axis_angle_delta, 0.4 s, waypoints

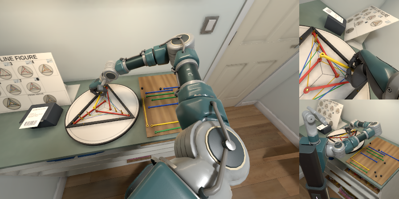R 613 -129 48, 7 8 -99, 79 60 11, 0, tips 17 37 106, 19 53 108, 6 44 66, -10 40 59, -20 38 54. Base. Head -45 51. Camera 107 -57 518, 44 -44 -78, -71 -71 0

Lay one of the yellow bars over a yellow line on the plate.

position: 0.0 0.0 -1.4; gripper: 0.0; thumb: 0.2 1.7 -1.1; index: 0.3 -1.6 -1.2; middle: 0.0 0.0 0.1; ring: 0.0 0.0 0.0; little: 0.1 0.0 0.0
base: 0.0 0.0 0.0
head: 0.1 0.0
